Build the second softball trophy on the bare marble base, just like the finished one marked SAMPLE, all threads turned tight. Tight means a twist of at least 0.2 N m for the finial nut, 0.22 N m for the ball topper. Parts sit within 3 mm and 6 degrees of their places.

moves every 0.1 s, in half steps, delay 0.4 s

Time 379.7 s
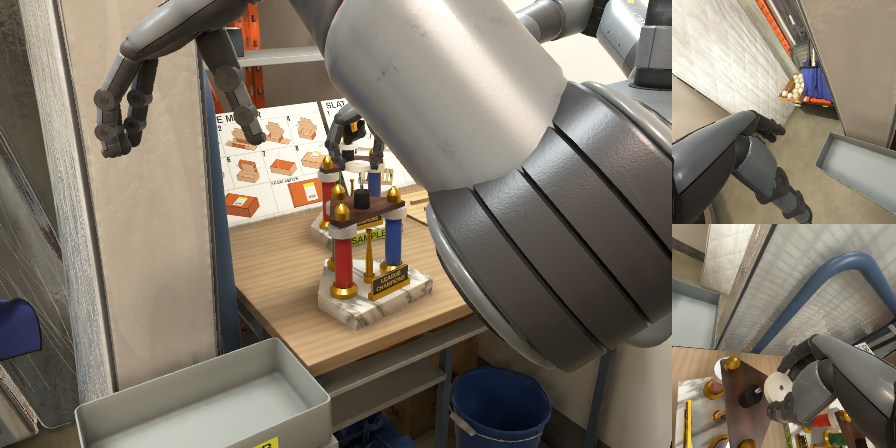C522 R507562479498600501401498511040t516517624i526574625m506573625r486543557e619500502 L466524370500600500600500501096t517513622i529394623m506393625r482393621e523520300

R500510500
R500506500
hold
R500502500
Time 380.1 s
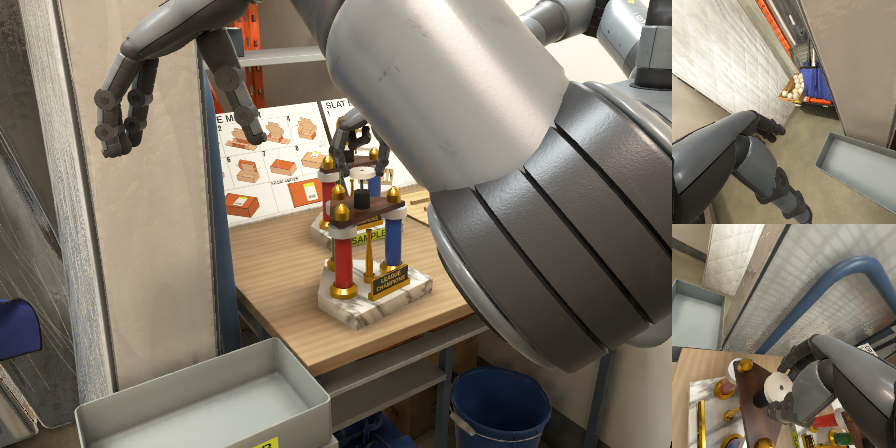C522 R509563474498600501401497511040t516517624i526574625m506573625r486543557e619500503 L466524370500600500600500501096t517513622i529394623m506393625r482393621e523520300

hold
hold
R500510500
R500522500
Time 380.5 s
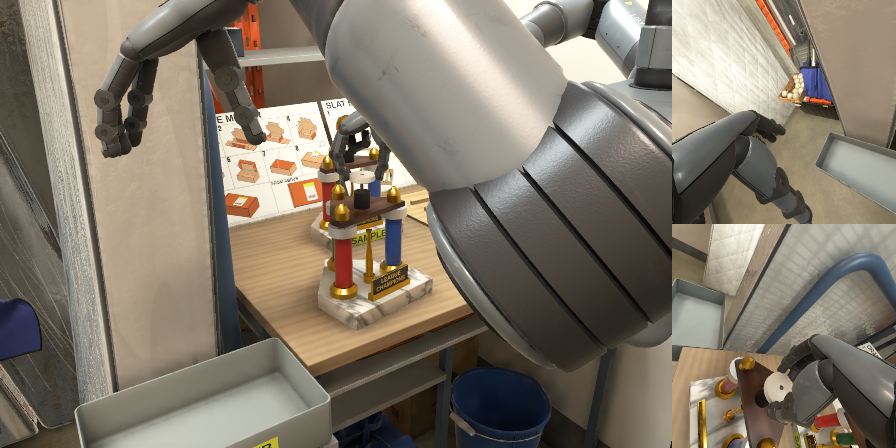C522 R509565474498600501401498511040t516517624i526574625m506573625r486543557e618501503 L466524370500600500600500501096t517513622i529394623m506393625r482393621e523520300

R501524501
R501518501
hold
hold
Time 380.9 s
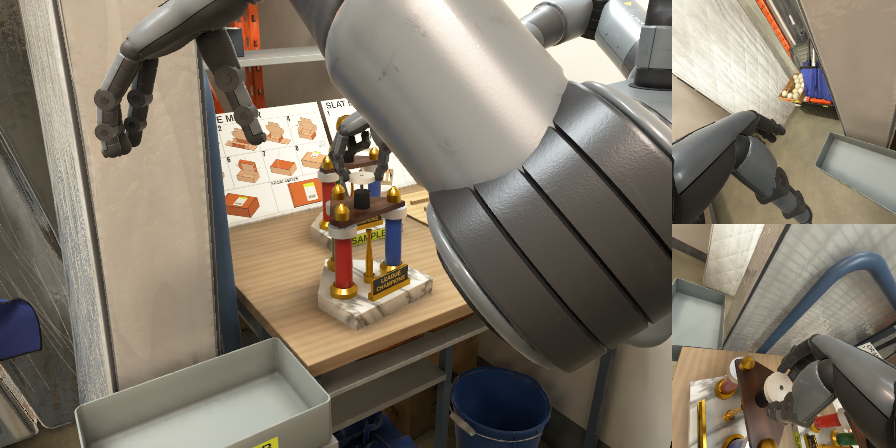C522 R509566474498600501401498511040t516517624i526574625m506573625r486543557e618502503 L466524370500600500600500501096t517513622i529394623m506393625r482393621e523520300

hold
R500500500t502512498i500494499m500494498
Rt501504500i500498500m500498500
Rt500499500i500501500m500501500
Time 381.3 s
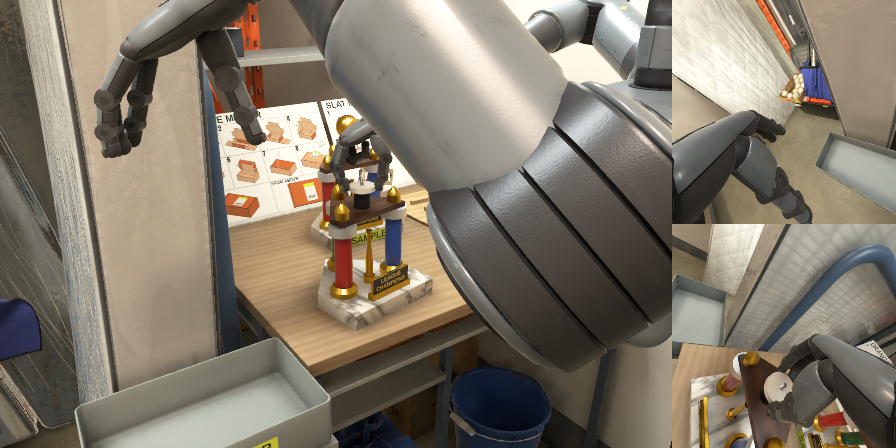C522 R509570474498600501401498511040t516517624i526574625m506573625r486543557e617503504 L466524370500600500600500501096t517513622i529394623m506393625r482393621e523520300

Ri500501500
Rt499499500i500502500m500502500
Rt500498500i500502500m500503500
Rt500495500i501506500m500507500r500499502
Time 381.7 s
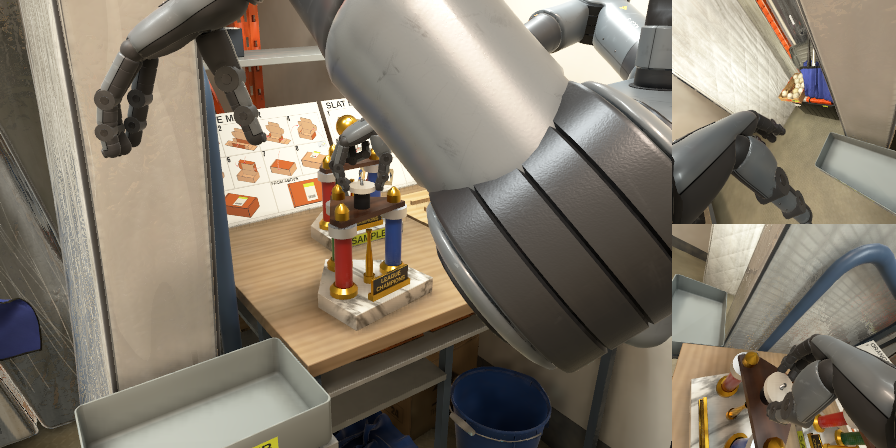C522 R509570474498600501401498511042t517516624i526575625m506574625r486543557e617503504 L466524370500600500600500501096t517513622i529394623m506393625r482393621e523520300

Rt500490500i501511500m500512500r500499505
Ri501510500m500511500r500498506
Rr500498506
Rt501498500r500499505
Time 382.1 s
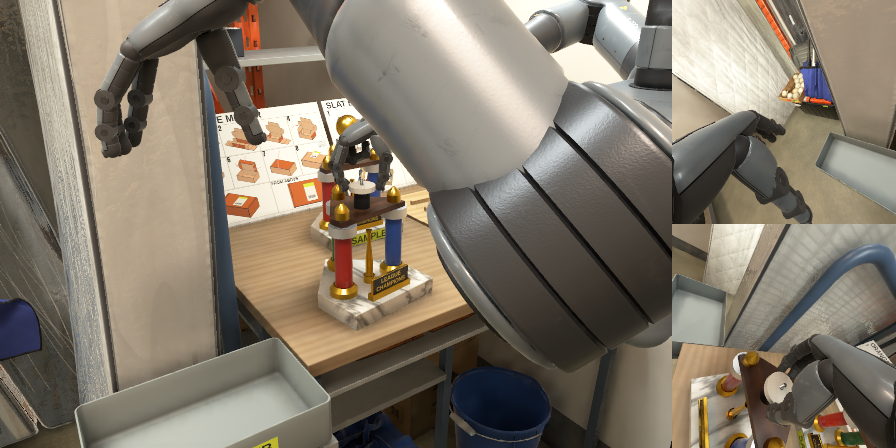C522 R509570474498600501401498511046t516514624i526577625m506576625r486543557e617503504 L466524370500600500600500501096t517513622i529394623m506393625r482393621e523520300

Ri500501500r500500504
hold
hold
R500496500
